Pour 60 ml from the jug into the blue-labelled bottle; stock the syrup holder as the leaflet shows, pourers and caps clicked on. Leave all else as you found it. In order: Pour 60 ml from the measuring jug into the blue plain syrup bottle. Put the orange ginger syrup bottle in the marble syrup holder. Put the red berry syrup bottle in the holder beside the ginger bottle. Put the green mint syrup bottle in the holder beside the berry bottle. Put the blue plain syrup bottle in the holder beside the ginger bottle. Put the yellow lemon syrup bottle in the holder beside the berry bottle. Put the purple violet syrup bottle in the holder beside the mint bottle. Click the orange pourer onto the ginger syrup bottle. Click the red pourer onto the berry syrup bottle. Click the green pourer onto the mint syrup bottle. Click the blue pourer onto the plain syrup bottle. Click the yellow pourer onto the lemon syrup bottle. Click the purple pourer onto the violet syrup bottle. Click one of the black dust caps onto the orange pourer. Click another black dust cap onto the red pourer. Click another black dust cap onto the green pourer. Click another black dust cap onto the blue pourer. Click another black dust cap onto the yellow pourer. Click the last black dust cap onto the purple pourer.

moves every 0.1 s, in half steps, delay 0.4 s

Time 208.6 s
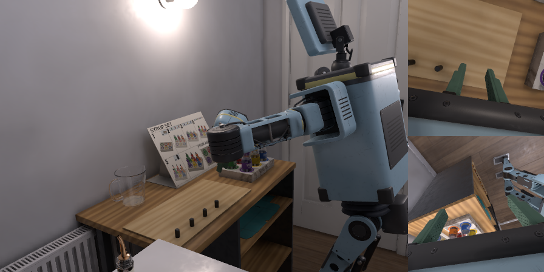C515 R642595686481597482569500427110e726559677 L513621570474595518557500582036e515567480

L494538478
L497522492
hold
hold
hold
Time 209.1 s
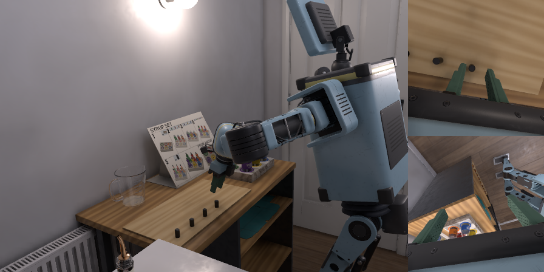C515 R642595685481597482569500427110e726559677 L506632547474595518557500582036e527562462

L501516502
L500532503
L501540502
L501540502
L501536502
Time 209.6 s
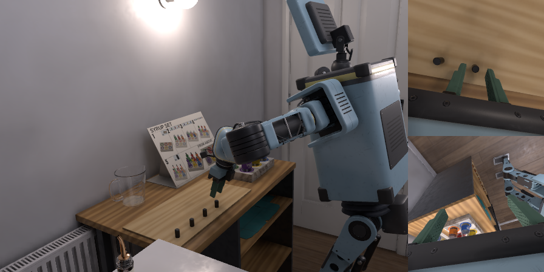C515 R642595686481597482569500427110e726559677 L506636545474595518557500582036e527562462

L500526503
L500514500
hold
hold
L500498500501500502464
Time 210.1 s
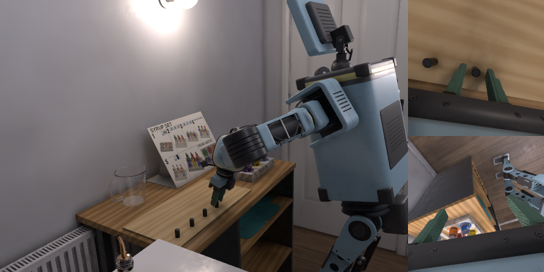C515 R642595686481597482569500427110e726559677 L506646546474595518557500582036e525565465

hold
hold
hold
hold
hold
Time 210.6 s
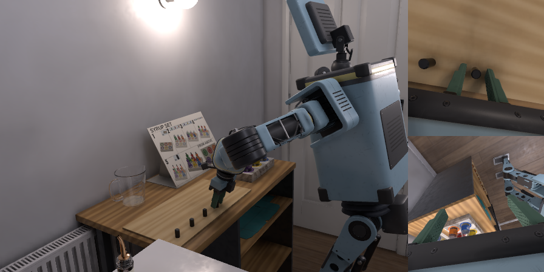C515 R642595686481597482569500427110e726559677 L506647546473595519557500582028e525566465

L502482513
L506462532
L512452558
L519452577e459516562
L519452587
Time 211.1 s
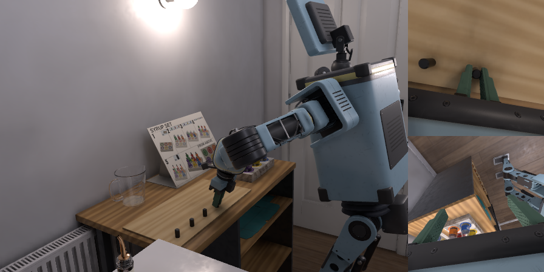C515 R642595686481597482569500427110e726559677 L506647546473594519557500582015e525566465

L519454590
L521456591499498498500
L521456594
L521456594
L520458592
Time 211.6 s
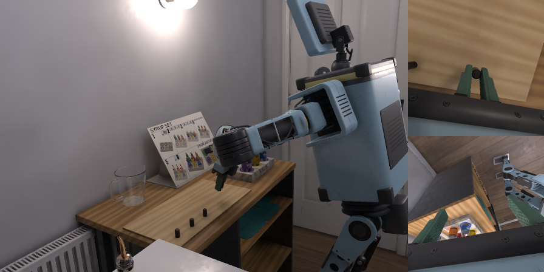C515 R642595686481597482569500427110e726559677 L509635562473594519557500582015e517569477

L520456592
L520456592
L520456592
L521458591
L520458592e507476599
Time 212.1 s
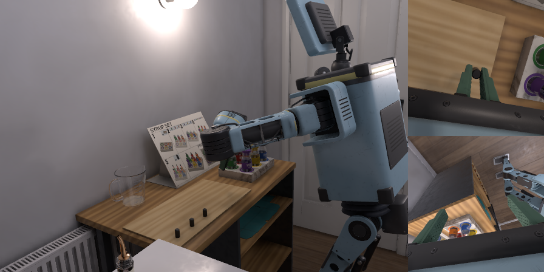C515 R642595686481597483569500427110e726559677 L515623587473595518556500583015e508572504

L521458594
L520462589
L520470582
L514482564
L509494543
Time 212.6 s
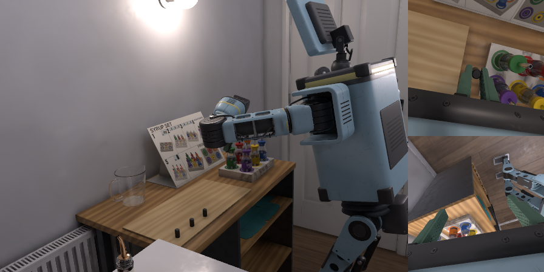C515 R642595686481597483569500427110e726559677 L521612613473595518556501583015e508569532

L504500519
hold
L499500498
hold
hold
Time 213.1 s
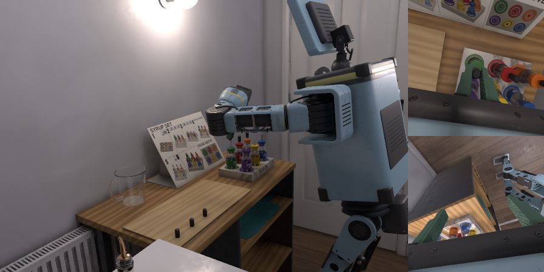C515 R643595686481597482569500427110e726559677 L526605631473595517556501583015e513565551

L502502499
L502506499502502499500
L502508499
L502510499
L501512502
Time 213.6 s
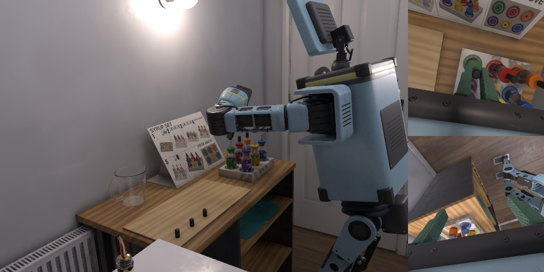C515 R642595686481597482569500427110e726559677 L526605632473595518556500583015e513565551

L500512500
L500512500
L500512500
L500512500
L500510500
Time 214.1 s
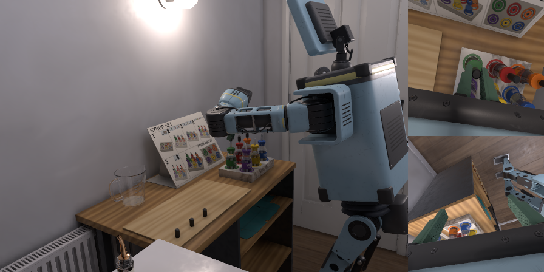C515 R642595686481597482569500427110e726559677 L526607632473595519557500582015e513566551

L500510500
L500512500
L500512500
L500512500
L500512500
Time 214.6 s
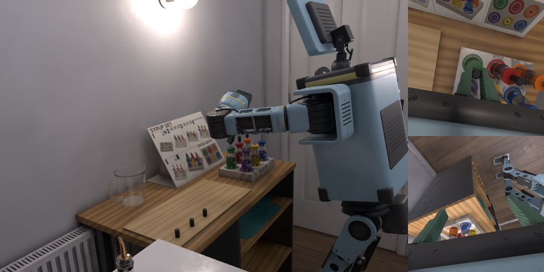C515 R642595686481597482569500427110e726559677 L526610632473595519557500582015e513568550

L500514500
L499520498
L499522498
L498502501500500500500
hold
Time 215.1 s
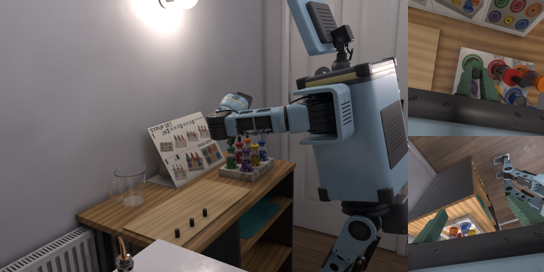C515 R643595685481597483569500427110e726559677 L526613632473594519557499582015e513569550

L498502501499500498500
hold
hold
hold
L500502500500500500518
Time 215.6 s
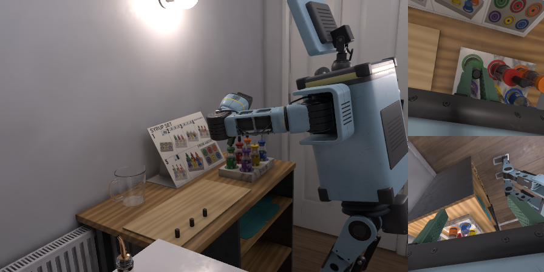C515 R642595686481597482569500427110e726559677 L526613632473594519557499582015e513569550

hold
hold
hold
hold
hold
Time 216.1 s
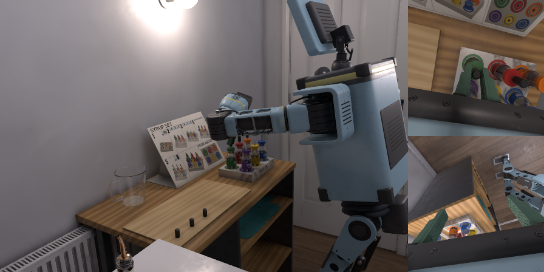C515 R642595686481597482569500427110e726559677 L526613632473594519557500582025e513569550

L499472498
L499448491500500500503
L488456459
L477486420
L469508399
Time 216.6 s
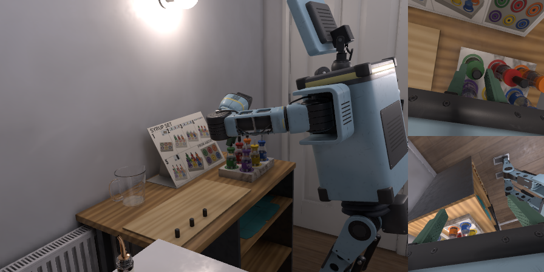C515 R642595686481597482569500427110e726559677 L526613632473594519557500582033e513569550

L468520395
L469528396
L471530400
L470532398
L469532396
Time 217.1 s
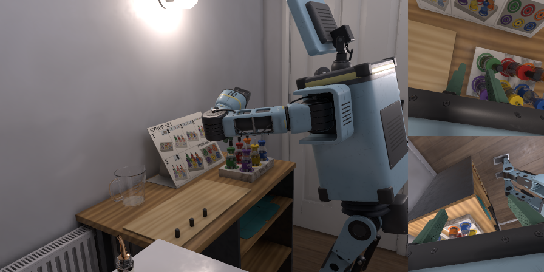C515 R642595686481597482569500427110e726559677 L522606618473594519557499582036e509567536

L469532396
L469532396
L469532396
L470532398
L470534398
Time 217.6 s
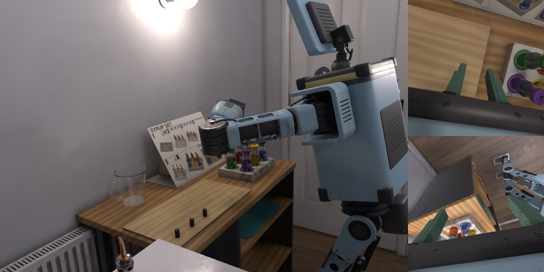C515 R642595686481597482569500427110e726559677 L513614590473594519557499582036e508570505

L470534398498500501500
L470532398
L469534399
L468536402
L473536408
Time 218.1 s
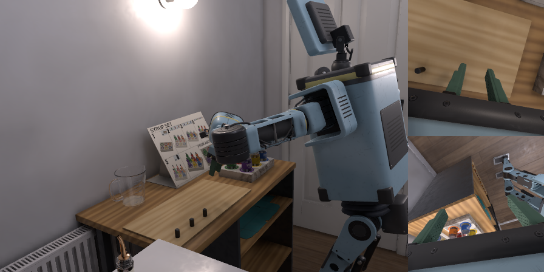C515 R642595686481597482569500427110e726559677 L506622564474595519557499582036e519566474

L479532431
L487526458
L493516480
hold
hold
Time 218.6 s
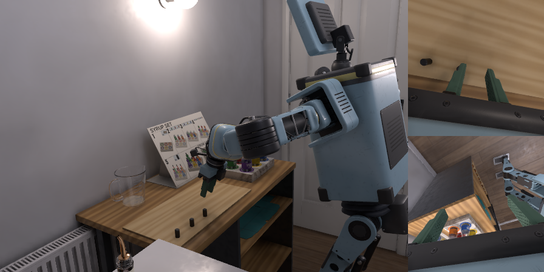C515 R642595686481597482569500427110e726559677 L496632535473595519557500582036e534556455

hold
L501514502
L501532502
L498540501497498500500
L500540503
